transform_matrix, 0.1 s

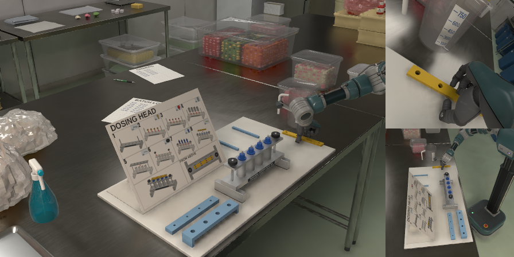R 345 -461 9, 7 -7 -99, -46 -89 3, 15, tips 17 25 107, 18 67 108, 6 44 74, -10 40 66, -22 39 59. Base. Camera 413 1161 861, 21 -87 -45, -97 -23 -1
matrix: 0.884 -0.463 0.071 0.345 -0.458 -0.886 -0.073 -0.461 0.096 0.032 -0.995 0.009; gripper: 0.015; thumb: 0.017 0.025 0.107; index: 0.018 0.067 0.108; middle: 0.006 0.044 0.074; ring: -0.010 0.040 0.066; little: -0.022 0.039 0.059
base: 0.000 0.000 0.000

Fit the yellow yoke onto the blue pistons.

matrix: 0.883 -0.463 0.069 0.344 -0.459 -0.885 -0.075 -0.462 0.096 0.035 -0.995 0.008; gripper: 0.011; thumb: 0.018 0.027 0.107; index: 0.018 0.062 0.108; ring: -0.010 0.041 0.066; little: -0.021 0.039 0.059
